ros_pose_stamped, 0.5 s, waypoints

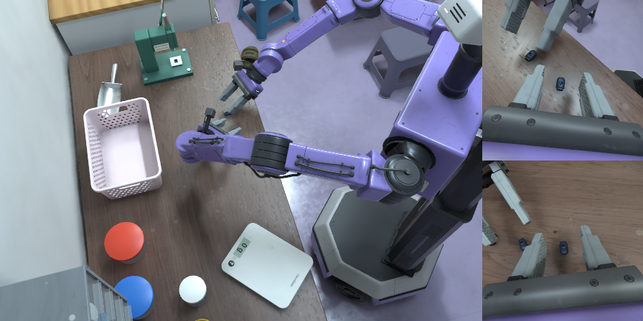R 641 88 52, 39 69 -60, 87 -49 0, 50. L 589 164 50, -8 -82 -57, -99 10 0, 51. Camera 111 803 1322, 27 -38 -88, -86 -51 -4
right_pose: {position: {x: 0.6410, y: 0.0882, z: 0.0516}, orientation: {x: -0.773, y: -0.453, z: -0.384, w: 0.224}}
right_gripper: {position: 0.0498}
left_pose: {position: {x: 0.5886, y: 0.1642, z: 0.0504}, orientation: {x: 0.593, y: -0.658, z: 0.311, w: 0.344}}
left_gripper: {position: 0.0508}

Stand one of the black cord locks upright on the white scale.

right_pose: {position: {x: 0.6402, y: 0.0933, z: 0.0383}, orientation: {x: -0.779, y: -0.445, z: -0.382, w: 0.220}}
right_gripper: {position: 0.0278}
left_pose: {position: {x: 0.5872, y: 0.1604, z: 0.0375}, orientation: {x: 0.591, y: -0.661, z: 0.308, w: 0.344}}
left_gripper: {position: 0.0282}
